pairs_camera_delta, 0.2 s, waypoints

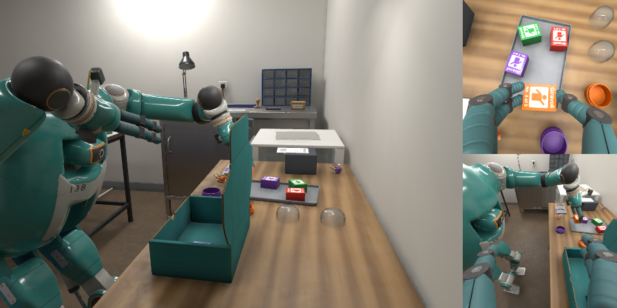R -223 -39 659, 11 23 97, 99 -2 -11, 126, tips 0 -75 146, 12 74 147, -12 74 147. L 46 42 983, 46 88 15, -15 24 -96, 47, tips 0 32 145, 12 -32 146, -12 -32 146. Base. Camera 363, -2 -97 -24

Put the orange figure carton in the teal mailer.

R: position x=+0 y=+0 z=+0 | L: position x=-11 y=-4 z=-28 rotation rx=+0.2 ry=+7.8 rz=+2.0 grip=-15 thumb thumb_x=+0 thumb_y=-8 thumb_z=-2 index index_x=+0 index_y=+7 index_z=-2 middle middle_x=+0 middle_y=+7 middle_z=-1 | base forward=+0 left=+0 turn_left=+0.0
